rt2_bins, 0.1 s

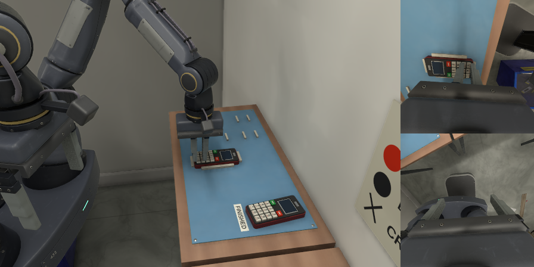R 285 -120 218, 0 0 -100, 0 -100 0, 110. L 439 214 34, -2 0 -100, -96 -28 2, 14. Base. Camera 559 -406 533, -15 81 -56, 99 17 -3

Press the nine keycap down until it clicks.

0 128 128 128 128 128 128 0 128 128 124 128 128 128 222 128 128 128
